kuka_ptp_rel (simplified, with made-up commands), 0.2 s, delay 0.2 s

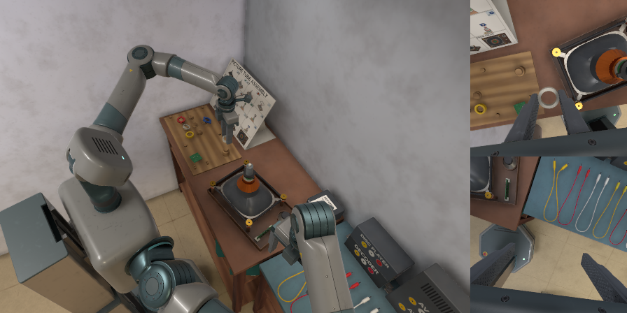R joints 124 76 -81 129 -55 115 -118, 348 -400 379, 0 0 -100, 0 -100 0, 128. L joints 114 36 -107 104 108 -84 49, 585 181 251, 0 1 -100, -26 -97 -1, 39. Torso joints 635. Base. Camera 54 -508 1144, 42 50 -76, 78 -63 2

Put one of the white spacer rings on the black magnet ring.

L: PTP_REL {A1 1.03, A2 -5.05, A3 1.26, A4 -1.96, A5 2.12, A6 -0.14, A7 3.00}
L: GRIP(32.6)
